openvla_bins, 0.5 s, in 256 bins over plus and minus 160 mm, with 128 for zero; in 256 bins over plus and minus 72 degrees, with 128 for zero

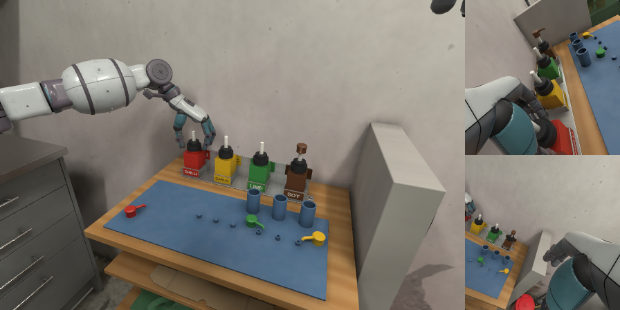R 175 -122 173, -2 90 44, 46 -38 80, 119, tips 21 -14 152, 30 130 154, 6 130 155. L -135 -38 868, -5 89 44, -100 -5 1, 58, tips 21 -18 153, 30 -96 154, 5 -97 155. Camera 472, 2 -90 -44

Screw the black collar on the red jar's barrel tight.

128 128 128 128 128 128 255 128 128 128 128 128 128 128 128 128 129 128 128 130 65 97 121 128 125 128 128 129 128 128 128 128
